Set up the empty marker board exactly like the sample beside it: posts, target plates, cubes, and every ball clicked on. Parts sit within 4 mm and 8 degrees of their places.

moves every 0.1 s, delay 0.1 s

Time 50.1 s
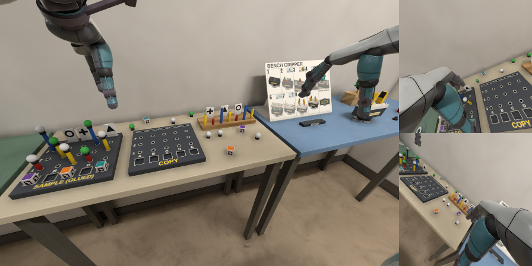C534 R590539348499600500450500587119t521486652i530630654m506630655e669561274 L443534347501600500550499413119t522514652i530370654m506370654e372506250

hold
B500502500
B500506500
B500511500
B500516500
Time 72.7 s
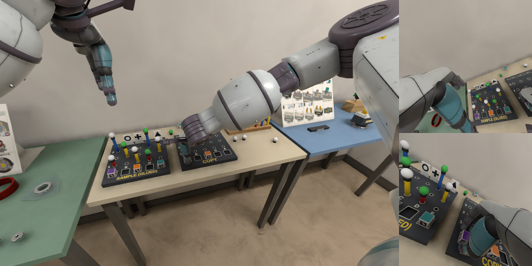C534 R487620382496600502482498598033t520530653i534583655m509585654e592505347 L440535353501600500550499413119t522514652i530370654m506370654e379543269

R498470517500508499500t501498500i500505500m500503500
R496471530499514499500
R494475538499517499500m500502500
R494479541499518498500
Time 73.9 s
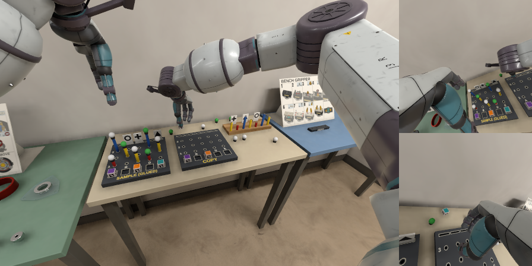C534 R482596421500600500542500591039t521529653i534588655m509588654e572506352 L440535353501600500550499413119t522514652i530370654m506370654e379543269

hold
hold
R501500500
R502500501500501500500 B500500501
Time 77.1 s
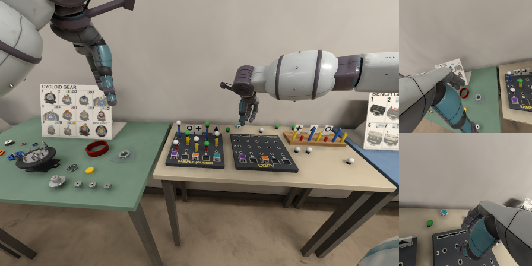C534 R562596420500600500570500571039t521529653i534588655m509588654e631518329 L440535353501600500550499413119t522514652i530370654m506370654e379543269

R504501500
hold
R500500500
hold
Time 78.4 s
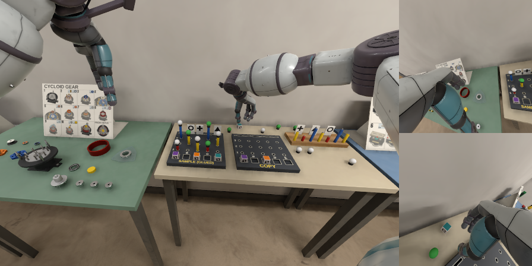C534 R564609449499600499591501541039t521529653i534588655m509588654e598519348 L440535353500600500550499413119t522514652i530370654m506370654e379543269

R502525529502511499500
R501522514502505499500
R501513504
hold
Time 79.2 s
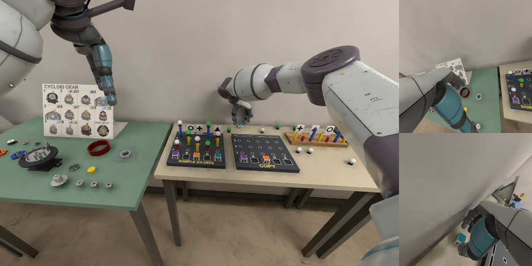C534 R565619459500600501596500528039t521529653i534588655m509588654e586526353 L440535354501600500550499413119t522514652i530370654m506370654e379543269

hold
R500500500
hold
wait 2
R501506500
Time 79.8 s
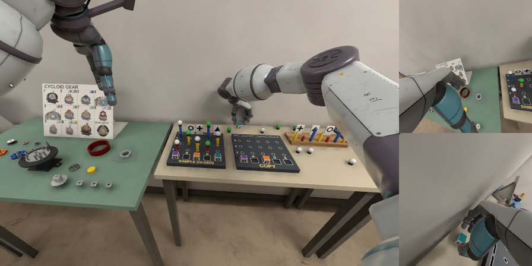C534 R565619459500600501596500528039t521529653i534588655m509588654e586527353 L440535353501600500550499413119t522514652i530370654m506370654e379543269

R501512500t500502500i500496499m500499500
R501514500t500505500i500493499m500496500
R500511501t500505500i500494500
R500506500t500504500i500496500m500496500
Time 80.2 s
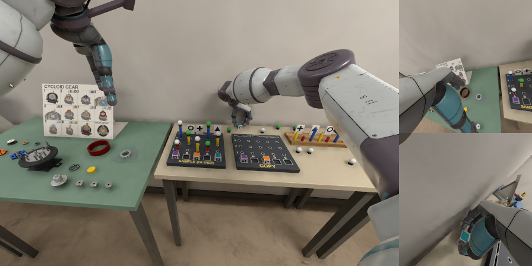C534 R565625459500600500596500528029t521533653i534581655m509584654e585529354 L440535353501600500550499413119t522514652i530370654m506370654e379543269

Rt500504500i500496500m500496500
Ri500495500m500496500
R500500500t500501500i500498500m500496500
Rt500499500i499501500m500499500
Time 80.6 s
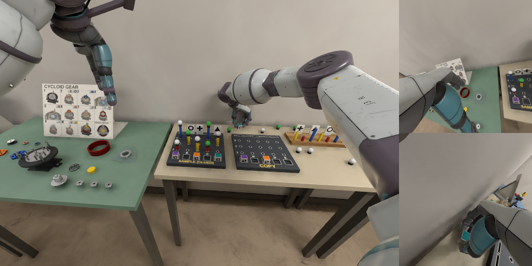C534 R565625459500600501596500528025t521534653i534579655m509580654e585529354 L440535354501600500550499413119t522514652i530370654m506370654e379543269

R500499499t500505499i499498499
R502491495500498501500t501509498i499496499m500499499e514496496
R506483488499495501500t501512497i499494498m500497498
R514481475499489501500m500496499
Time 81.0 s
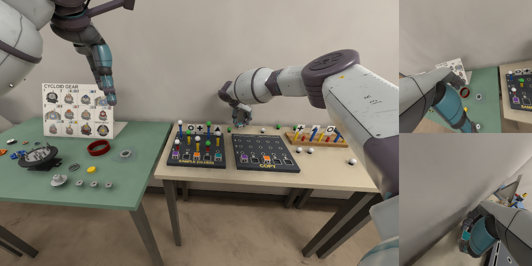C534 R567620455499600500594501533023t521536653i533579654m509580654e591527352 L440535353501600500550499413119t522514652i530370654m506370654e379543268

R519485463498484501500m500496499
R522490457498482501500t501509498
R521493457497481501500i500494499
R521496456497481501500
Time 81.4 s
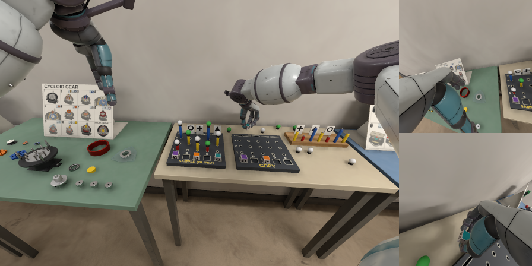C534 R574616440499600498584502555023t521536653i534579654m509580654e617521339 L440535353501600500550499413119t522514652i530370654m506370654e378543269

R521497456497481501500
R521498456497481501500
R521497456497481500500
R521497456497481500500
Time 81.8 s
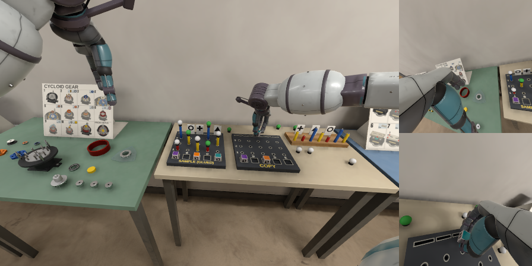C534 R584614418501600494562504579023t521536653i534578655m509580654e642529321 L440535353501600500550499413119t522514652i530370654m506370654e379543269

R521498457496481500500
R521498457496481500500
R521498457497481500500e533551446
R522499456497481499500e527549444
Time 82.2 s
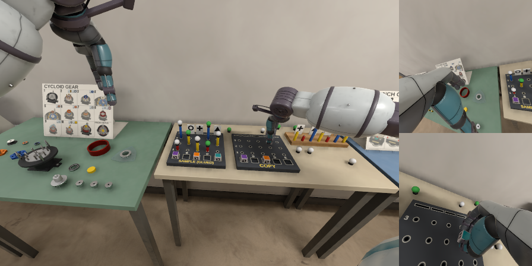C534 R593613399504600491537507593023t521536653i534578655m509580654e659550298 L440535353501600500550499413119t522514652i530370654m506370654e379543269

R522499456497481499500e521547444
R520500458497482499500e516542446
R520505460497483499500e511534450
R515509471498488499500
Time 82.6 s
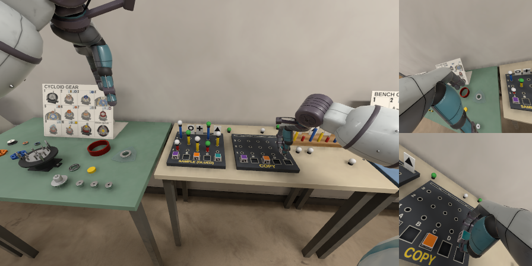C534 R600614383507599490514509599023t521536653i534578655m509580654e667569274 L440535354501600500550499413119t522514652i530370654m506370654e379543269

R509512483498493499500
R504509493
R501504499499499500500
hold
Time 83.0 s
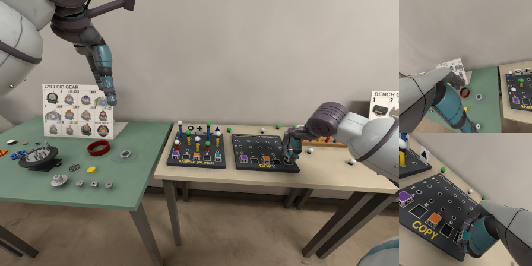C534 R603617378509599489507510599023t521536653i534578655m509580654e668572268 L440535354501600500550499413119t522514652i530370654m506370654e379543269

R500500500
hold
hold
R500500500
hold
R500499499
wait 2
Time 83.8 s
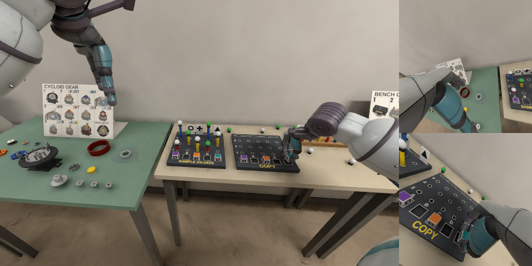C534 R603617378509599489508510599023t521536653i534578655m509580654e668573268 L440535354501600500550499413119t522514652i530370654m506370654e379543269

Rt502509498
R500502500500501500500
R500504500501503500500
R500505500502504499500
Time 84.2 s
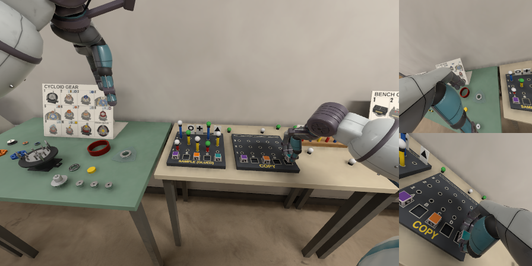C534 R603618378509599490510509599023t522536653i534578655m509580654e668573268 L440535354501600500550499413119t522514652i530370654m506370654e379543269

R500505499503504499500
R500505500502503499500
R500504500
R499503501501500500500
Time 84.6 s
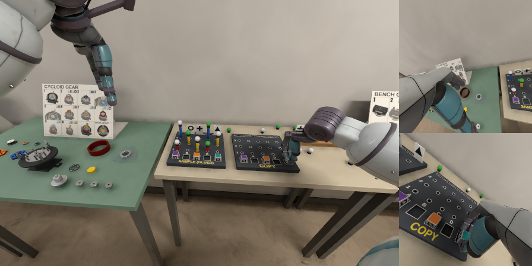C534 R603620378510599492514507599023t522536653i534578655m509580654e668573268 L440535354501600500550499413119t522514652i530370654m506370654e379543269

R498503502502500501500
R500503500504500504500
R502504498507500506500
R504504496508500507500
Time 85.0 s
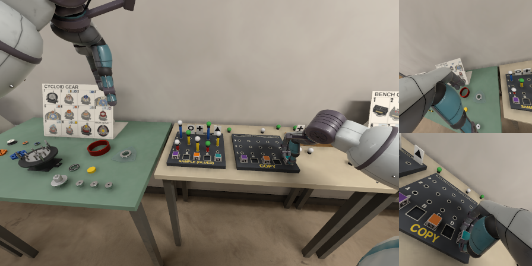C534 R603621379505600498514502599023t522536653i534578655m509580654e668577263 L440535354501600500550499413119t522514652i530370654m506370654e379543269

R503503496506500505500
hold
hold
hold
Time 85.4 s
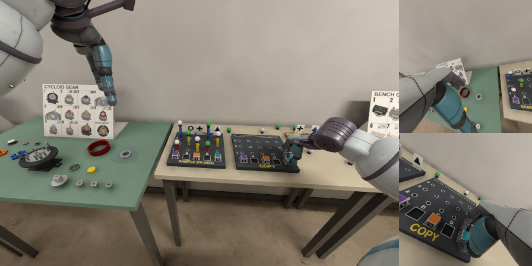C534 R603622378500600503514497599023t522536653i534578655m509580654e667581257 L440535354501600500550499413119t522514652i530370654m506370654e379543269

Rt502508498
R500501500t501503499i499498499m500498499
Rt499500500i500501500m500501500
Rt500499500
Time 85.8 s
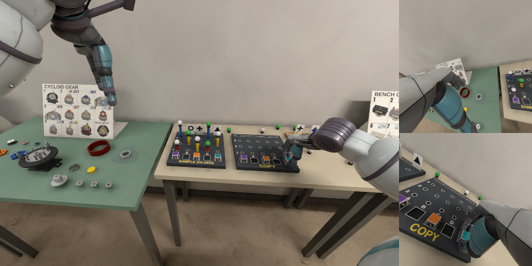C534 R603623378500600503514497599025t522535653i534580655m509581654e667581257 L440535354501600500550499413119t522514652i530370654m506370654e379543269

Ri500501500m500501500
Rt500499500i500501500m500501500
Rt500498500i500502500m500503500
R500498500t500496500i500503500m500503500
R500489500
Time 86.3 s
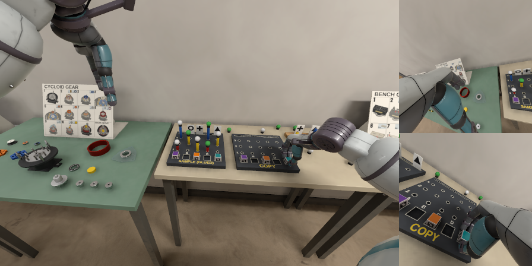C534 R603622378500600503514497599030t521532653i534582655m509584654e667581257 L440535354501600500550499413119t522514652i530370654m506370654e379543269

R503479502t500502500i500497500m500498500e501495504
R516475509500502500500t500505500i500495500m500496500e502494503
R530475516500503500500t500505500m500496500e502495502
R539478520500503500500t500504500m500496500e501497502
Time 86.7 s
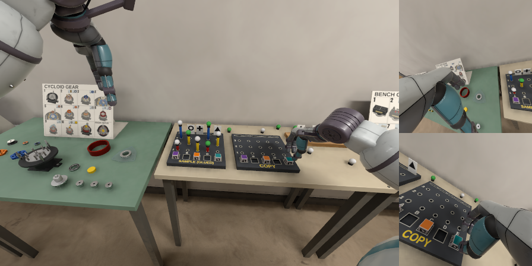C534 R610612382500600503516497599024t522535653i534578655m509581654e668579258 L440535354501600500550499413119t522514652i530370654m506370654e379543269

R542482522500503500500t500501500i499498500m500499500e500498504
R543485524501504500500t500504499i499497499m500498499e500496506
R543486524501504500500t500501500i500500499m500498500
R543486524501504499500t500501500i500499500m500499500
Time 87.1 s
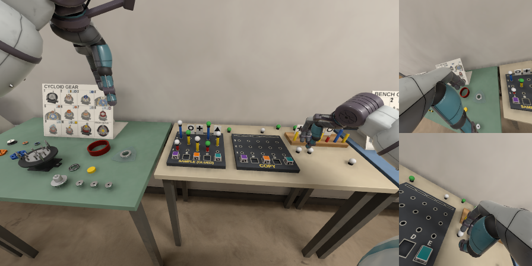C534 R628605391500600503521497598018t522538653i533576654m509578654e668578261 L440535353501600500550499413119t522514652i530370654m506370654e379543269

R543486524501504499500t500504499i500498500m500498500
R544486524501504499500t500500501i500501500m500500501
R544487523501503499500t500501500i500501500m500499500e500490512
R544489524501503499500t500498501i500502501m500500501e500488513
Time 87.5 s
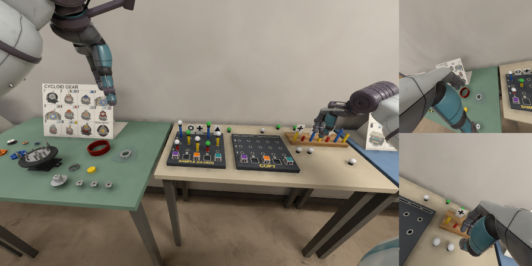C534 R650599403500600504527496596017t522539653i533577654m509577654e668575266 L440535354501600500550499413119t522514652i530370654m506370654e379543269

R544492524501504499500t500499500e499490514
R544500524501504500500m500501500e499490514
R542510523501504499500
R533523518501503499500
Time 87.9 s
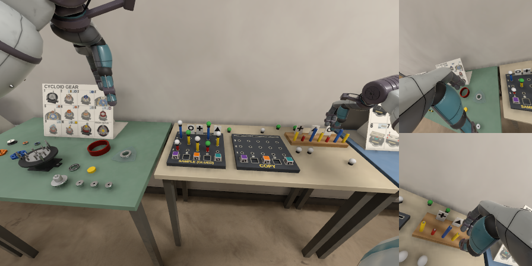C534 R668600413500600504532496595019t522538653i533577655m509578654e667570273 L440535353501600500550499413119t522514652i530370654m506370654e379543269

R522533513501502499500
R511533506
R503525502
R500514500
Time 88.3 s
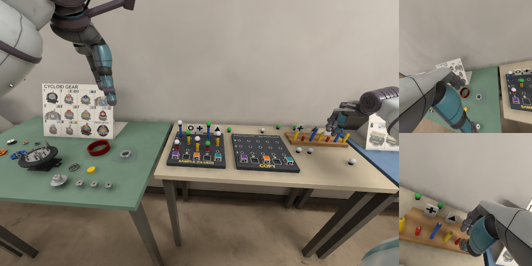C534 R673612415501600504533496594019t522538653i533577655m509578654e666571274 L440535353501600500550499413119t522514652i530370654m506370654e379543269

hold
hold
hold
R500509499
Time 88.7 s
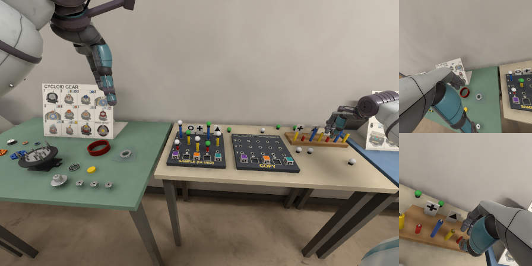C534 R673613415501600505533495594019t522538653i533577655m509578654e666571274 L440535353501600500550499413119t522514652i530370654m506370654e379543269

R500517499t500502500i500497500m500498500
R500520500t500505500i500494500m500495500
R500516500i500493499m500495500e501499497
R500510500t500504500i500493499m500495500e501498498
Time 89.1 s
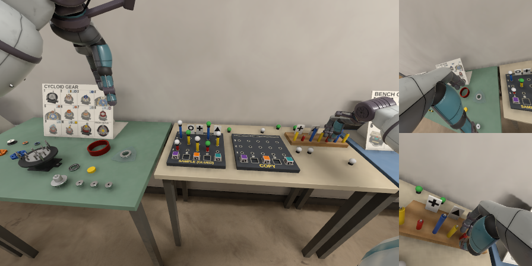C534 R673620415501600505533495594010t522542653i533572655m509574655e666572273 L440535353501600500550499413119t522514652i530370654m506370654e379543269

Rt500504500i500494500m500495500
Rt500504500m500495500
Rt500499500i500496500m500498500
Rt500503499i500499499m500498499
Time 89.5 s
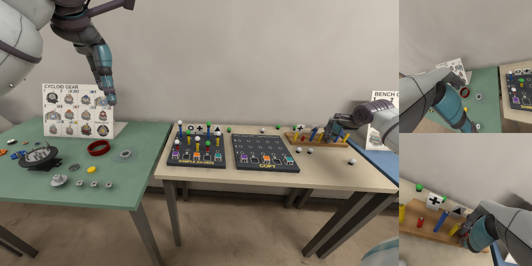C534 R673621415501600505533495594004t522543654i534566655m509570655e667572273 L440535353501600500550499413119t522514652i530370654m506370654e379543269

R500499500t500508497i499497498m500497498
R500491500t501512496i499497498m499496497
R499481499t501510497
R497470499i499496499m499494498
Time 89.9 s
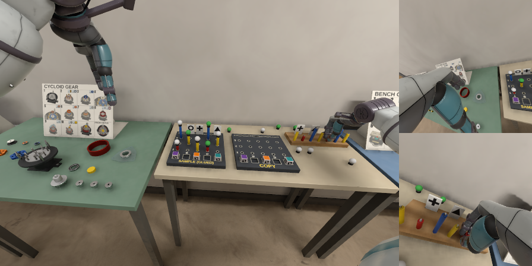C534 R673615415501600505533495594001t522547652i534566654m508570654e667572273 L440535353501600500550499413119t522514652i530370654m506370654e379543269

R493464498t500508498m500494498
R481463494500498500500
R470467490500497500500
R461476488500496500500e502498495
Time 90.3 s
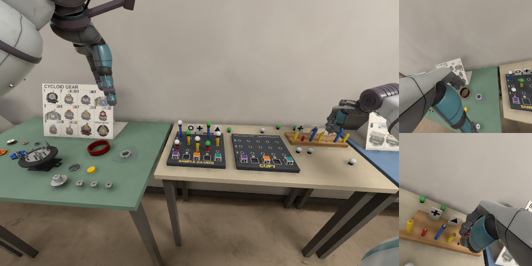C534 R665602413501600506531494595000t522547653i533565654m509570655e667571272 L440535353501600500550499413119t522514652i530370654m506370654e379543269

R454487486499496500500
R451497485499496500500
R451502485499496501500
R451505485499495501500e501501496
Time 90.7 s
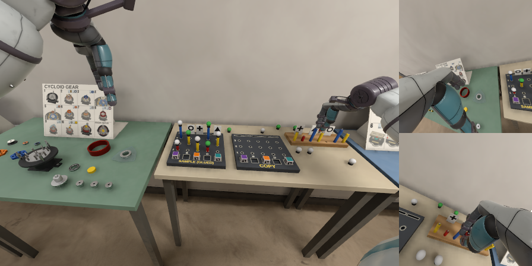C534 R645599407501600506525494597000t522547653i533565654m509570655e667573270 L440535354501600500550499413119t522514652i530370654m506370654e379543269

R451506485499495501500
R451506485499495501500
R451506485500495501500
R451507485500495500500e500497503
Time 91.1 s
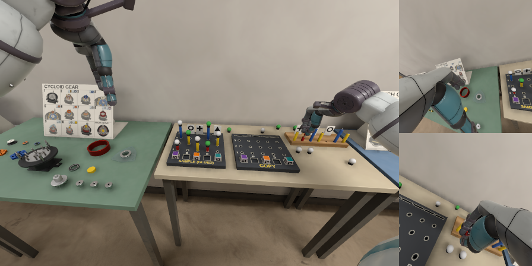C534 R623601400500600506518494598000t522547653i533565654m509570655e667573269 L440535353501600500550499413119t522514652i530370654m506370654e379543269

R452508485499496500500e500494506
R452510485499496501500e499494508
R453511485499495501500e499495508
R457517486499495501500e499495508
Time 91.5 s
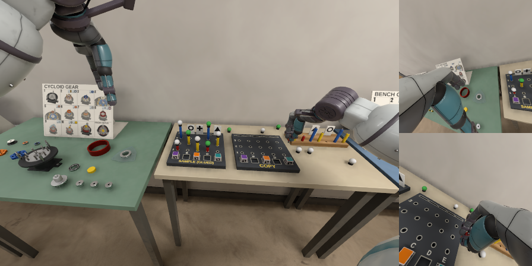C534 R600606393500600505511495599000t522547653i533565654m509570655e667570272 L440535354501600500550499413119t522514652i530370654m506370654e379543269

R463521489500496501500e499496507
R477522493e499496505
R490520497e499499502
R497512499
